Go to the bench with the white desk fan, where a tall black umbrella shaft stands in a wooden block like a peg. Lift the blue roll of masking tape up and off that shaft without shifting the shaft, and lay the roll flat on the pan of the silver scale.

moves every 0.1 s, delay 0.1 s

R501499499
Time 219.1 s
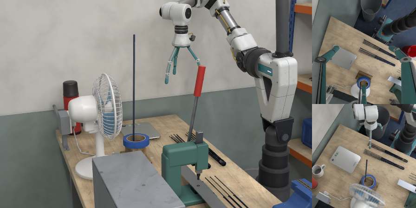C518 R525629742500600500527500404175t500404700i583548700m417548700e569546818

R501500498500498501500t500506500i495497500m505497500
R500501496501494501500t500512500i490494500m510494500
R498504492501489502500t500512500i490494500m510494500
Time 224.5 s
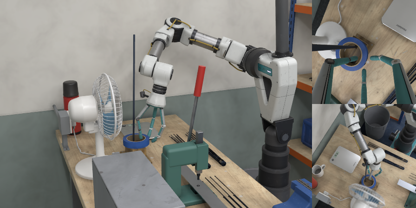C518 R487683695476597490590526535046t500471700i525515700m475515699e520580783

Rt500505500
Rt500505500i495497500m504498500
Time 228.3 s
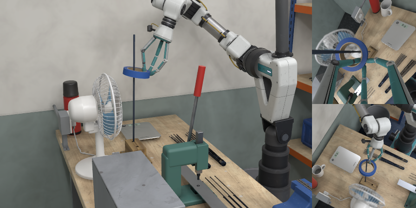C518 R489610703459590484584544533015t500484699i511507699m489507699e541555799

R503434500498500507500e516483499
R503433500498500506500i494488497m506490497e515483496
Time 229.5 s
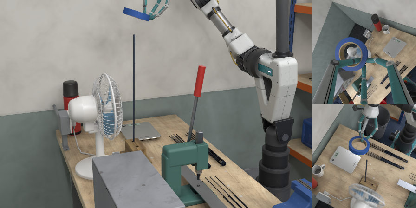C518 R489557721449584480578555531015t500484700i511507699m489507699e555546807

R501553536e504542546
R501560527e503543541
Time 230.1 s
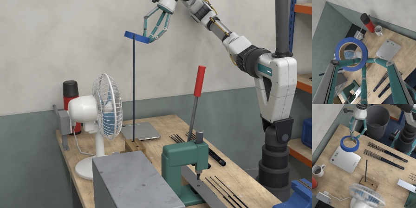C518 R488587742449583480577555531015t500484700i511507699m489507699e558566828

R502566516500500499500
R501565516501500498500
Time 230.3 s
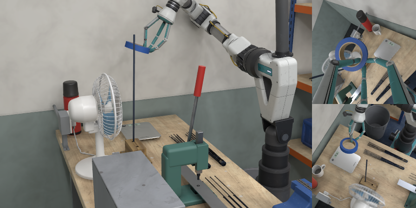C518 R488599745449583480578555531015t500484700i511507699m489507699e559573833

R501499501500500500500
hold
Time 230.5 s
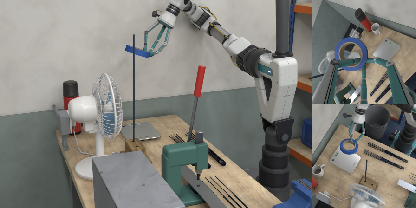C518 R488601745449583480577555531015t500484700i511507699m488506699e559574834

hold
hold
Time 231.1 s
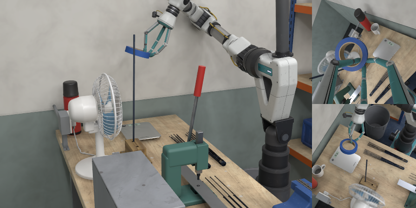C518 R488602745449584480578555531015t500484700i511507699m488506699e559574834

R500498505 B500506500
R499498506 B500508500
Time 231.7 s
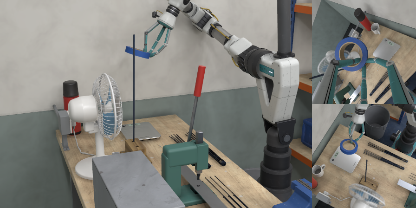C518 R489602745449584480578555531015t500484700i511507699m488506699e562576831

R495499516 B499515500
R495498517 B499515500
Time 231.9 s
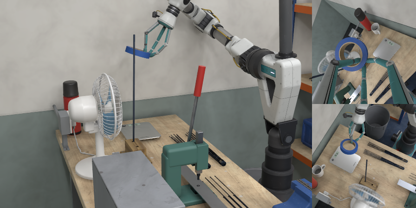C518 R489602745449584480578555531015t500484700i511507699m488506699e563577830

R496498518 B499515500
R495498518 B499516500
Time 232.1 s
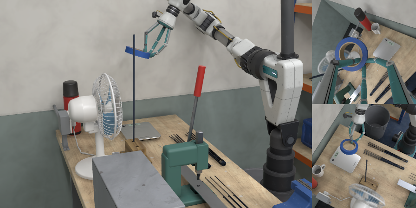C518 R489602745449584480578555531015t500484700i511507699m488506699e565579828

R495499518 B499516500
R495498517 B499515500
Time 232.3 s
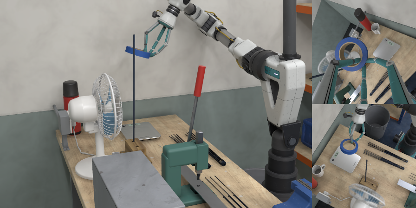C518 R489602745449584480578555531015t500484700i511507699m488506699e567581826

R496498516 B500514500
R496499516 B500513500
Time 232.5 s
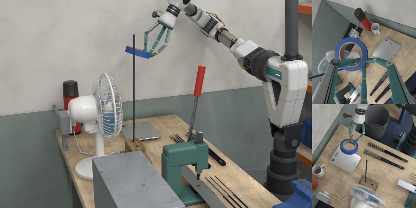C518 R489601745449584480578555531015t500484700i511507699m488506699e569582824

R496499514 B500512499
R497499512 B499511500
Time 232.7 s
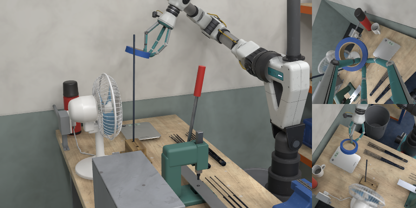C518 R488602745449584480578555531015t500484700i511507699m488506699e571583822

R498498510 B499509500
R499498507 B499506500
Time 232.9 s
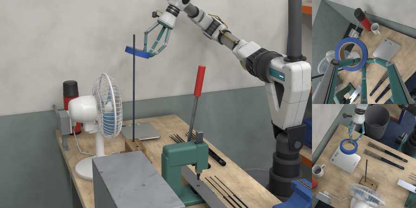C518 R488602745449584480578555531015t500484700i511507699m488506699e572585820

R499498506 B500504500
R500499504500500501500
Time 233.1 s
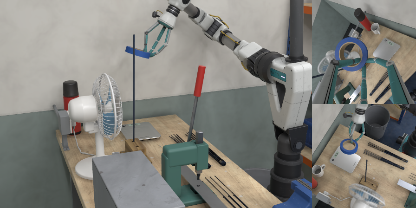C518 R489601745449584480578555531015t500484700i511507699m488506699e573585819

hold
hold
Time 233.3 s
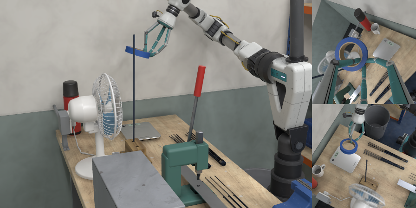C518 R488602746449584480578555531015t500484700i511507699m488506699e574586819

hold
hold
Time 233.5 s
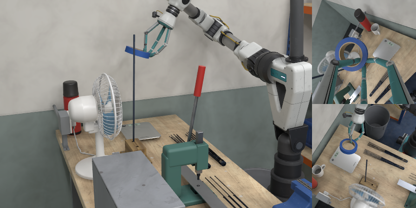C518 R488602746449583480577555531015t500484700i511507699m488506699e574586819

hold
R502504500501500499500
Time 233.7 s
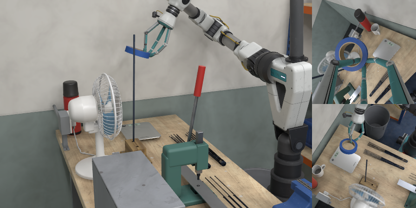C518 R488602746449583480577555531015t500484700i511507699m488506699e574586819

R501511503501500498500
R501523506502500496500
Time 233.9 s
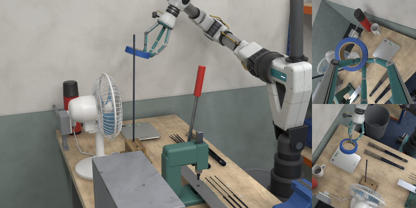C518 R488603746449584481578554531015t500484700i511507699m488506699e574586819

R500534510502500495500
R500546513503500494500
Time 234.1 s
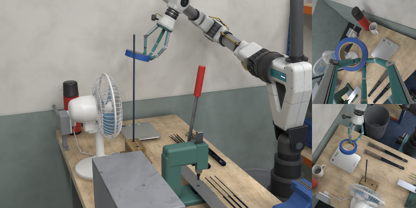C518 R488607747451585481579552532015t500484700i511507699m488506699e574587820

R500554515503500494500t500514495m504491497
R501558516503500494500
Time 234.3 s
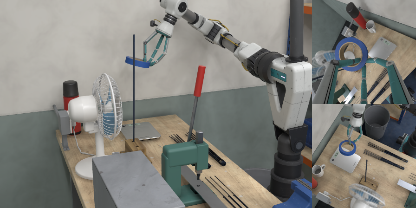C518 R488613749454587482581550532015t500484700i511507699m488506699e574590821

R501560516503500494500
R501560514503500493500
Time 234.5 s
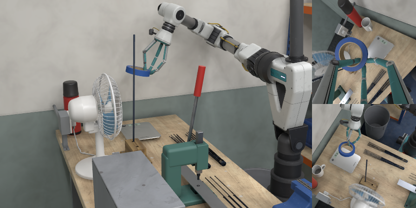C518 R488626753458589484583545534015t500484699i511507699m488506699e576595822

R500560514504500493500
R500561512504500493500
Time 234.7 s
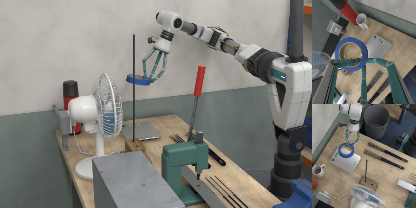C518 R488637756462591486585541534015t500484699i511507699m488506699e577599824

R500561511503500494500
R500561509503500494500
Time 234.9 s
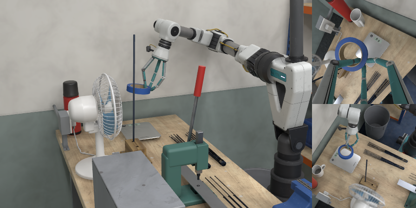C518 R488648758466593488586536535015t500484699i511507699m488506699e577601824

R500561507503500494500
R500560504503500494500e494506499
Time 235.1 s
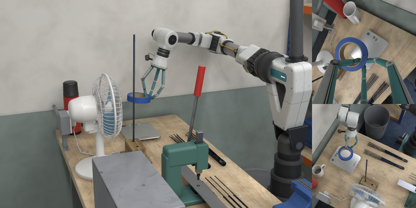C518 R488659760469595490588532536015t500484699i511507699m488506699e578604825

R500558501503500494500e490503496
R501551500503500495500e489503496
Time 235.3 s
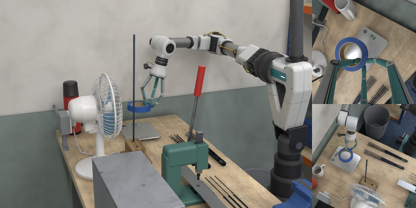C518 R488667761472596491588529536015t500484699i511507699m488506699e577604824

R501541499502500496500
R501529499
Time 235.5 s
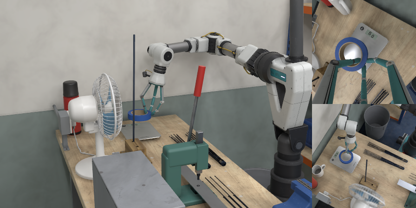C518 R488679761476597493590524537015t500484699i511507699m488506699e574604823

R501519500
R502509500
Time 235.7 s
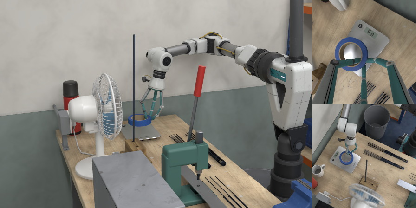C518 R488684761478597494590523537015t500484699i511507699m488506699e573604822

hold
R502499499
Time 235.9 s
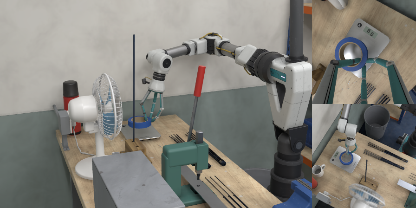C518 R488686761478597493590523537015t500484699i511507699m488506699e573604822

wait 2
R501503499
R501509499
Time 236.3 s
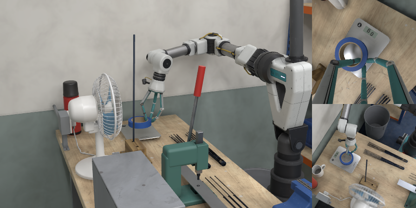C518 R489686761478597493590523537015t500484699i511507699m488506699e573605822

R501515499
R500518499
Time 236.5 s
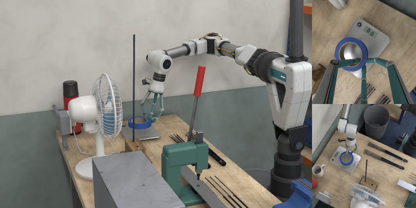C518 R488688761478597493590523537015t500484699i511507699m488506699e573605822

R501516499
R501513499500500500500
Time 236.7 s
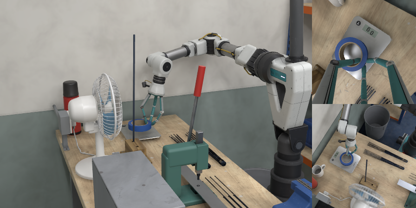C518 R488690761478597493590523537015t500484699i511507699m488506699e572605822

R501510499
R501507499e498496497
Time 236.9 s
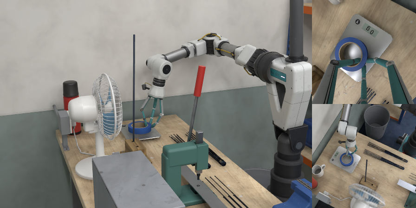C518 R488694761478597493590523537015t500484699i511507699m488506699e571605822

Re499497499
hold
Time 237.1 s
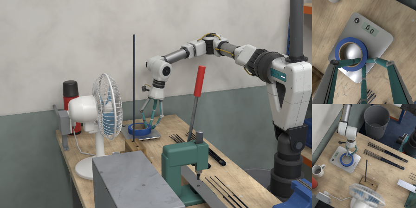C518 R488696761478597494590523537015t500484699i511507699m488506699e571604821

hold
hold
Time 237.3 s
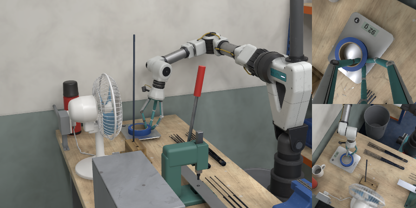C518 R488696761478597493590523537015t500484699i511506699m488506698e571603821

Rt500511496i496492497m503493498
Rt500504499i499497499m501498499
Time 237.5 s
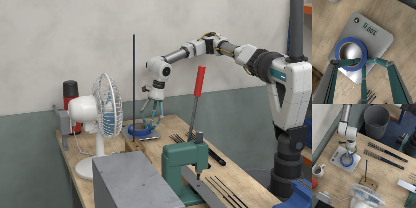C518 R488696761478597493590523537015t500484699i511506699m488506698e571603821

Rt500499500i501500500m499500500
Rt500499500i501501500m499501500
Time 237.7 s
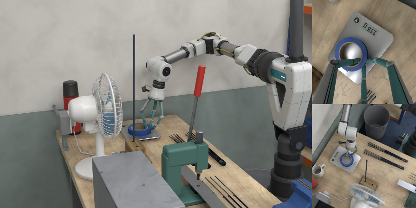C518 R488696761478597493590523537016t500483699i511507699m488506699e571603821

Rt500498500i502501500m498501500
Rt500498500i502501500m498501500
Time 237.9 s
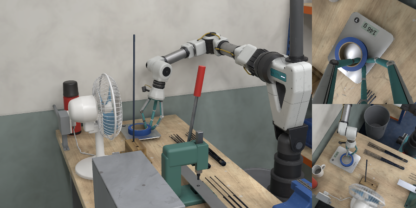C518 R488696761478597493590523537018t500482700i511507699m487507699e571604821

Rt500495500i507503500m495503500
Rt500490500i511506501m490506501
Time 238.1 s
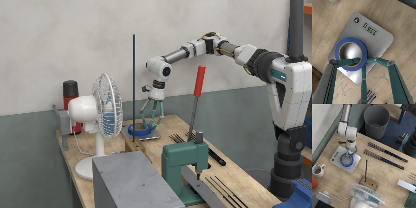C518 R488696761478597493590523537020t500481700i512508699m486508699e571604821

Rt500490500i512506501m489506501
Rt500494500m492505501
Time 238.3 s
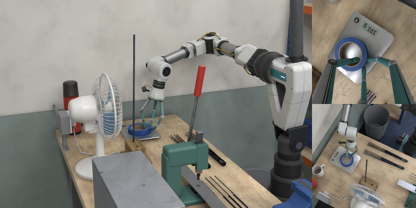C518 R488696761478597493590523537031t500476700i518511699m482510699e571604821

Ri504502500
hold
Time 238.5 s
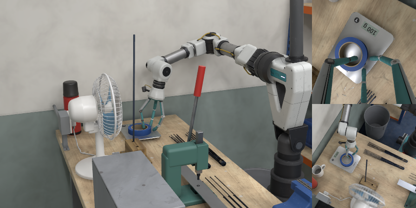C518 R488696761478597493590523537045t500470700i525514700m475514700e571604821

hold
R501493500
R502485500
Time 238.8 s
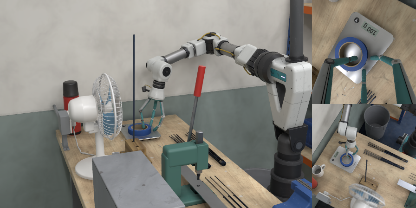C518 R488696761478597493590523537048t500470700i526515700m474515700e571604821

R504471500
R508458501
